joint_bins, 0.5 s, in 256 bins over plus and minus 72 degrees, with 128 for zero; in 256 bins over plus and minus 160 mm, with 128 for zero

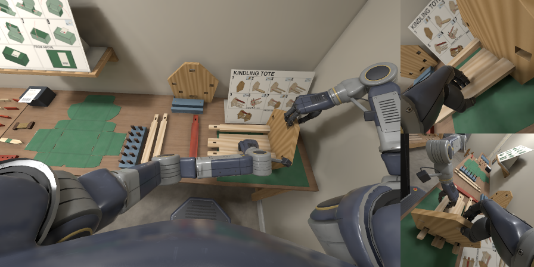R joints 68 67 -69 74 102 -100 -82, 445 -344 1128, 0 4 -100, 3 100 4, 12, tips 15 32 124, 25 59 125, 7 59 125, -10 42 56, -22 42 51. L joints -36 37 -52 66 -8 -81 81, 372 -210 950, 0 -4 -100, -100 9 0, 30, tips 16 -22 124, 21 -67 125, 4 -66 126, -12 -65 121, -28 -62 109. Torso joints 760. Base. Head 4 60. Camera 98 3 1604, 50 3 -87, 6 -100 0

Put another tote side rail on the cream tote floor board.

128 128 128 128 128 128 128 1 128 128 128 128 128 128 128 128 128 128 128 128 128 128 128 128 128 128 128 128 128 128 103 129 157 136 128 113 131 128 117 132 128 120 129 128 124 128 128 128 128 128 128 128
